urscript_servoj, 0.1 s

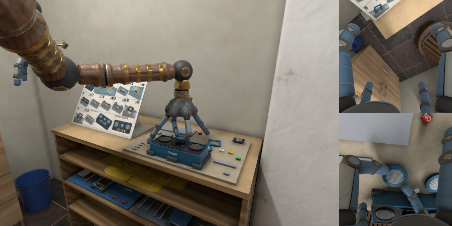R joints -41 65 91 96 116 92 -94, 688 -326 28, 1 0 -100, -78 -62 -1, 48, tips 0 -35 167, 132 0 169, 0 33 166, -136 0 166. L joints 61 99 -91 116 -82 85 -35, 610 297 262, 0 0 -100, 0 -100 0, 195, tips 0 110 179, 110 0 179, 0 -110 179, -110 0 179. Torso joints 411. Camera -52 -509 373, 91 29 -29, 30 -95 1
servoj([-0.7085, 1.1276, 1.5833, 1.6787, 2.0248, 1.5993, -1.6354]) # right
rq_move(193) # right
set_thumb([0.000, -0.035, 0.167]) # right
set_index([0.132, 0.000, 0.169]) # right
set_middle([0.000, 0.033, 0.166]) # right
set_ring([-0.136, 0.000, 0.166]) # right
servoj([1.0610, 1.7306, -1.5929, 2.0223, -1.4395, 1.4812, -0.6165]) # left
rq_move(0) # left
set_thumb([0.000, 0.110, 0.179]) # left
set_index([0.110, 0.000, 0.179]) # left
set_middle([0.000, -0.110, 0.179]) # left
set_ring([-0.110, 0.000, 0.179]) # left
set_torso([0.411])

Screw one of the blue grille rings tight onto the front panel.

servoj([-0.7167, 1.1499, 1.5512, 1.7197, 1.9925, 1.6505, -1.7101]) # right
rq_move(211) # right
set_thumb([0.000, -0.029, 0.164]) # right
set_index([0.131, 0.000, 0.169]) # right
set_middle([0.000, 0.027, 0.163]) # right
set_ring([-0.127, 0.000, 0.171]) # right
